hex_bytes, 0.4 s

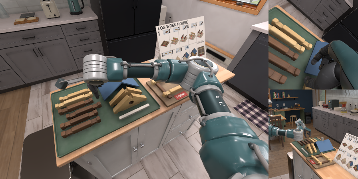R -175 410 368, -1 100 1, -48 -1 88, 18, tips 15 24 125, 15 70 125, 6 43 74, -10 40 66, -22 39 59. Base. Head -18 46. Camera 1451, 0 73 69, 100 0 0

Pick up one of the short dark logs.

A8F8A9A2D82480C800D06800800800800800800800800800800800800800800800800800800800800
